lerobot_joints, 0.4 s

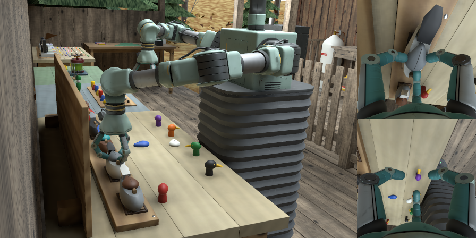R joints 114 78 -106 129 -118 114 31, 340 -374 184, 0 1 -100, -95 32 1, 54, tips 0 -34 135, 30 17 136, -30 18 137. L joints 91 26 -105 67 -109 90 -120, 609 194 63, -1 -2 -100, -68 -73 2, 38, tips 0 29 133, 25 -13 133, -21 -11 132. Torso joints 402. Base. Camera 829 1241 507, -36 -89 -28, -93 36 4
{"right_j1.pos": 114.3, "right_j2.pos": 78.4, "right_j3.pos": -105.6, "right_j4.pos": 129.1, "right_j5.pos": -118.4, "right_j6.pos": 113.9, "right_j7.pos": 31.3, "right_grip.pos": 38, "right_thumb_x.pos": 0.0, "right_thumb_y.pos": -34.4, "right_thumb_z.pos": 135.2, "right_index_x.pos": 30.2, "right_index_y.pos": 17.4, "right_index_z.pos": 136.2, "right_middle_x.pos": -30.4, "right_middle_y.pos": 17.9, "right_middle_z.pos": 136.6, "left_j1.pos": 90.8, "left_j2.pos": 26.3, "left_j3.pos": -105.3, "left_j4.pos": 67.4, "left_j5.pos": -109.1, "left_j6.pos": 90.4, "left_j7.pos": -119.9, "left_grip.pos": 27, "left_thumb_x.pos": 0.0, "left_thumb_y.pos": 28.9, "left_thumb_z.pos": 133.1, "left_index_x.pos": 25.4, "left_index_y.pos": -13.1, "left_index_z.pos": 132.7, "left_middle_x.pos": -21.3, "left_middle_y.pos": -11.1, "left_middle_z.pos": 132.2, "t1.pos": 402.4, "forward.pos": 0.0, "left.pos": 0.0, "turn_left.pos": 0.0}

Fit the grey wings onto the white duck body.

{"right_j1.pos": 113.9, "right_j2.pos": 78.0, "right_j3.pos": -105.5, "right_j4.pos": 129.5, "right_j5.pos": -118.3, "right_j6.pos": 113.4, "right_j7.pos": 32.3, "right_grip.pos": 38, "right_thumb_x.pos": 0.0, "right_thumb_y.pos": -34.6, "right_thumb_z.pos": 135.3, "right_index_x.pos": 30.1, "right_index_y.pos": 17.9, "right_index_z.pos": 136.5, "right_middle_x.pos": -30.7, "right_middle_y.pos": 18.0, "right_middle_z.pos": 136.7, "left_j1.pos": 90.8, "left_j2.pos": 26.2, "left_j3.pos": -105.3, "left_j4.pos": 67.4, "left_j5.pos": -109.0, "left_j6.pos": 90.4, "left_j7.pos": -120.0, "left_grip.pos": 35, "left_thumb_x.pos": 0.0, "left_thumb_y.pos": 33.7, "left_thumb_z.pos": 132.9, "left_index_x.pos": 29.8, "left_index_y.pos": -16.2, "left_index_z.pos": 134.6, "left_middle_x.pos": -28.6, "left_middle_y.pos": -16.2, "left_middle_z.pos": 132.1, "t1.pos": 402.3, "forward.pos": 0.0, "left.pos": 0.0, "turn_left.pos": 0.0}
